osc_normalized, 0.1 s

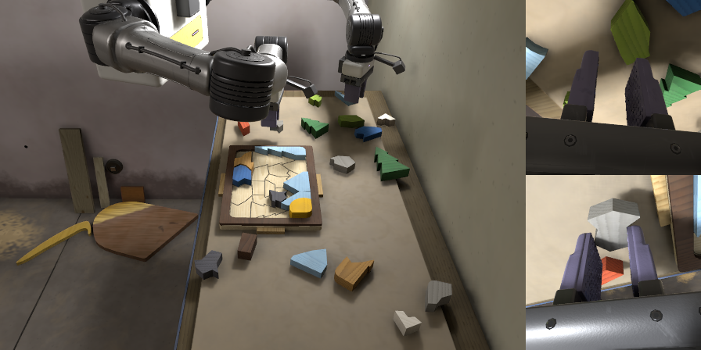R 338 -70 76, 0 0 -100, 12 -99 0, 26. L 523 85 94, 0 0 -100, -23 -97 0, 27. Base. Camera 622 -1013 653, -24 75 -61, 95 30 0

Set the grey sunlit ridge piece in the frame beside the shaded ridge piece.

[0.043, -0.103, 0.032, 0.000, -0.006, -0.183, 0.59, 0.000, 0.000, 0.000, 0.000, 0.000, 0.000, 0.43, 0.000, 0.000, 0.000]
